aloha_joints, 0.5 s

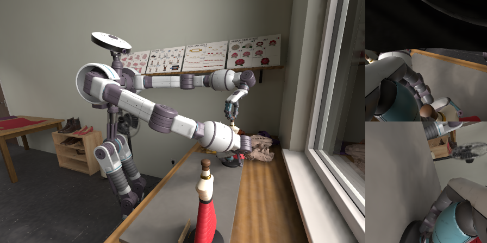R joints 79 23 -94 43 -40 83 11, 763 -92 853, 22 64 -74, -94 34 1, 0, tips 20 49 152, 26 65 154, 9 55 85. L joints 98 3 -85 33 121 -100 -101, 797 -60 1140, 0 0 -100, 70 71 0, 23, tips 21 -35 154, 33 -79 154, 8 -78 154. Torso joints 555. Base. Camera 639 -1113 1378, -14 96 -25, 99 14 -4
[1.714, 0.046, -1.484, 0.575, 2.114, -1.737, -1.765, 0.20, 0.021, -0.035, 0.154, 0.033, -0.079, 0.154, 0.008, -0.078, 0.154, 1.378, 0.409, -1.645, 0.748, -0.697, 1.444, 0.198, 0.00, 0.020, 0.049, 0.152, 0.026, 0.065, 0.154, 0.009, 0.055, 0.085, 0.555, 0.000, 0.000, 0.000]

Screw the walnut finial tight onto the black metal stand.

[1.739, 0.354, -1.576, 1.141, 2.036, -1.094, -0.850, 0.35, 0.021, -0.027, 0.153, 0.033, -0.089, 0.154, 0.009, -0.088, 0.154, 1.372, 0.398, -1.649, 0.726, -0.704, 1.444, 0.189, 0.00, 0.021, 0.051, 0.152, 0.027, 0.064, 0.155, 0.009, 0.055, 0.084, 0.554, 0.000, 0.000, 0.000]
